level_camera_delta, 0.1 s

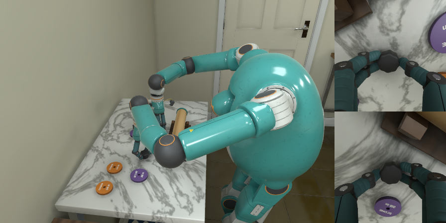R -66 698 1044, -1 100 0, 37 0 -93, 30, tips 0 -23 145, 12 24 147, -12 23 146. L -120 697 841, 0 100 1, -57 1 -82, 30, tips 0 23 145, 12 -24 146, -12 -24 146. Base. Camera 721, -2 51 86, 100 3 0

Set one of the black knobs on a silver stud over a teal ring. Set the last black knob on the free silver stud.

R500489500499500500485t500512496i500489497m500491497 L500491500501500500485t500489497i500510498m500510498
